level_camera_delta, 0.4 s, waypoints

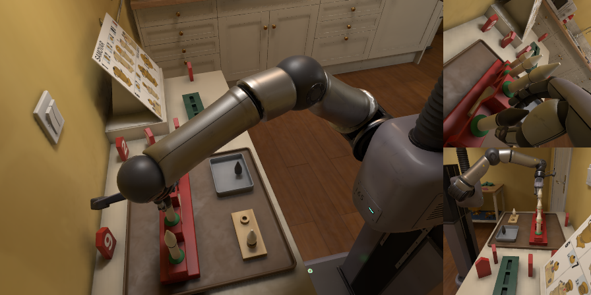R -153 484 364, 0 100 0, -4 0 100, 31, tips 13 17 105, 20 61 105, 6 61 105, -8 34 55. Base. Camera 666, -4 68 73, 100 6 0

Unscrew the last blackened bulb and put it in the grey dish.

R501502500500499500495t500505500i500496500m500496500r500500500 B500500500
